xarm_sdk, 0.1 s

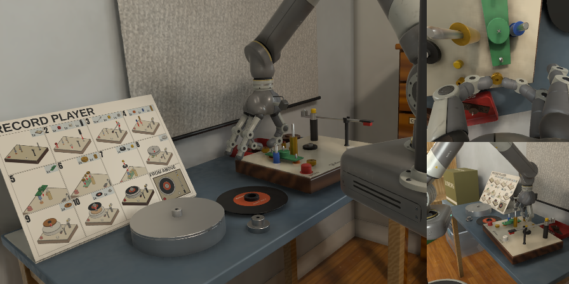R 591 124 70, -1 4 -100, -17 98 4, 17, tips 0 -23 158, 30 106 171, 0 18 160, -30 107 170. Base. Camera -485 604 390, 93 -28 -24, -31 -95 -9
arm.set_servo_cartesian([590.8, 124.0, 69.6, 177.7, 0.0, -170.0])
arm.set_gripper_position(96)
arm.move_thumb(0.0, -22.8, 158.3)
arm.move_index(30.3, 106.1, 170.5)
arm.move_middle(0.0, 17.7, 160.1)
arm.move_ring(-30.3, 106.7, 169.8)
base.move(0.0, 0.0, 0.0)

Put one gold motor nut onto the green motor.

arm.set_servo_cartesian([576.0, 123.6, 93.9, 177.7, 0.0, -170.1])
arm.set_gripper_position(15)
arm.move_thumb(0.0, -16.0, 154.9)
arm.move_index(30.3, 98.5, 175.1)
arm.move_middle(0.0, 8.2, 155.4)
arm.move_ring(-30.3, 98.7, 174.3)
base.move(-0.1, 0.0, 0.0)
